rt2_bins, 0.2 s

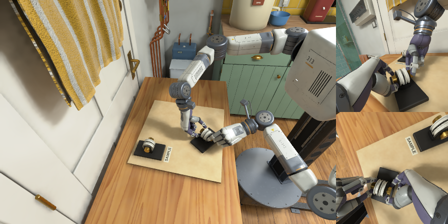R 547 -32 58, -76 17 -63, 64 34 -69, 17, tips 15 24 124, 16 68 126, 7 43 66, -10 41 58, -22 40 53. L 516 24 59, 60 -27 -76, -78 -41 -47, 14, tips 16 -26 124, 16 -66 126, 6 -44 66, -9 -40 60, -21 -40 54. Camera 779 467 730, -11 -69 -71, -98 20 -4

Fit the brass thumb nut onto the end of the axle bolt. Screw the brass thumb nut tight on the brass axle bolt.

0 128 128 129 149 89 126 211 128 128 128 128 128 128 127 128 131 128 128 130 128 128 131 129 128 128 103 175 125 219 128 128 128 128 128 128 128 130 130 128 128 128 128 128 129
